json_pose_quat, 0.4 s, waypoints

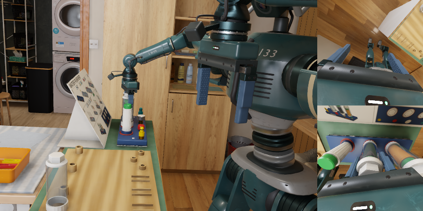R 209 -666 135, 0 0 -100, -9 -100 0, 57. L 362 207 374, 0 0 -100, 0 -100 0, 110. Base. Camera 713 658 515, -43 -87 -25, -90 43 7
{"right": {"position": [0.209, -0.666, 0.135], "rotation": [0.001, 0.999, -0.047, -0.001], "gripper": 0.057}, "left": {"position": [0.362, 0.207, 0.374], "rotation": [0.000, 1.000, 0.001, 0.001], "gripper": 0.110}, "base": [0.000, 0.000, 0.000]}

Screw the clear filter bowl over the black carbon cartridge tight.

{"right": {"position": [0.210, -0.666, 0.135], "rotation": [0.005, 0.998, -0.069, 0.001], "gripper": 0.072}}
